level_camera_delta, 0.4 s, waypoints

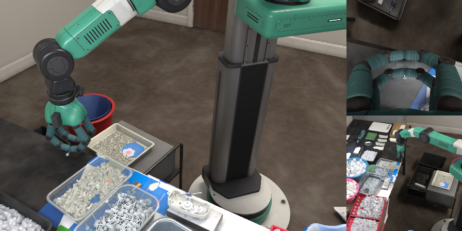R -255 578 660, 0 100 2, 98 0 -20, 0, tips 18 -6 131, 18 7 130, -18 7 131, -18 -6 131. Camera 1311, 0 59 81, 100 0 0

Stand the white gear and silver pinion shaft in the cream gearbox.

R505477498498504496500t500502499i500498498m500497498r500504498
